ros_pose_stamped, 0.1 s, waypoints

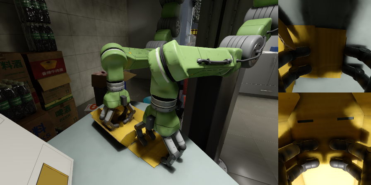R 528 -53 -4, 2 0 -100, -100 -5 -2, 17, tips 18 -17 128, 18 16 128, -18 16 128, -18 -17 128. L 507 131 4, 1 -9 -100, -7 99 -9, 53, tips 19 39 133, 18 -30 130, -18 -30 130, -18 39 132. Base. Camera 722 329 304, -57 -73 -38, -78 62 -2
right_pose: {position: {x: 0.5276, y: -0.0530, z: -0.0035}, orientation: {x: -0.724, y: 0.690, z: -0.006, w: 0.006}}
right_gripper: {position: 0.0172}
right_thumb: {thumb_x: 0.0185, thumb_y: -0.0172, thumb_z: 0.1282}
right_index: {index_x: 0.0184, index_y: 0.0159, index_z: 0.1276}
right_middle: {middle_x: -0.0184, middle_y: 0.0159, middle_z: 0.1276}
right_ring: {ring_x: -0.0184, ring_y: -0.0171, ring_z: 0.1282}
left_pose: {position: {x: 0.5073, y: 0.1310, z: 0.0042}, orientation: {x: -0.033, y: 0.998, z: -0.045, w: 0.003}}
left_gripper: {position: 0.0533}
left_thumb: {thumb_x: 0.0186, thumb_y: 0.0389, thumb_z: 0.1327}
left_index: {index_x: 0.0184, index_y: -0.0304, index_z: 0.1303}
left_middle: {middle_x: -0.0184, middle_y: -0.0303, middle_z: 0.1303}
left_ring: {ring_x: -0.0184, ring_y: 0.0391, ring_z: 0.1324}
base: {forward: 0.0000, left: 0.0000, turn_left: 0.000}

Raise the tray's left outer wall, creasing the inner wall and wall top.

right_pose: {position: {x: 0.5227, y: -0.0536, z: -0.0144}, orientation: {x: -0.724, y: 0.690, z: 0.000, w: 0.002}}
right_gripper: {position: 0.0216}
right_thumb: {thumb_x: 0.0184, thumb_y: -0.0190, thumb_z: 0.1303}
right_index: {index_x: 0.0184, index_y: 0.0184, index_z: 0.1299}
right_middle: {middle_x: -0.0184, middle_y: 0.0183, middle_z: 0.1299}
right_ring: {ring_x: -0.0184, ring_y: -0.0187, ring_z: 0.1300}
left_pose: {position: {x: 0.5096, y: 0.1166, z: 0.0204}, orientation: {x: -0.031, y: 0.998, z: -0.050, w: 0.002}}
left_gripper: {position: 0.0404}
left_thumb: {thumb_x: 0.0186, thumb_y: 0.0249, thumb_z: 0.1287}
left_index: {index_x: 0.0184, index_y: -0.0307, index_z: 0.1304}
left_middle: {middle_x: -0.0184, middle_y: -0.0306, middle_z: 0.1303}
left_ring: {ring_x: -0.0184, ring_y: 0.0251, ring_z: 0.1284}
base: {forward: 0.0001, left: 0.0003, turn_left: 0.000}
